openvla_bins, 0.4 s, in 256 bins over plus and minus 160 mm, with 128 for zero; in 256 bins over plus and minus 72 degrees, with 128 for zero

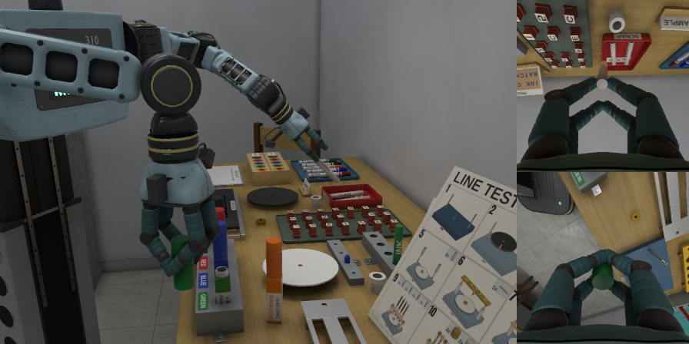R -96 110 587, 2 96 29, 94 8 -34, 0, tips 19 0 127, 19 6 132, -19 0 127, -19 -6 133. L 162 -57 1241, 69 65 33, -15 -33 93, 9, tips 19 12 130, 19 -14 131, -19 -5 128, -19 6 128. Base. Camera 487, -2 -96 -29

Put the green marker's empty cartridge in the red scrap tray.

128 128 128 128 128 128 0 128 128 128 128 128 128 128 128 128 128 128 128 128 127 129 128 128 127 0 128 128 128 128 128 128 128 128 128 128 128 128 128 128 128
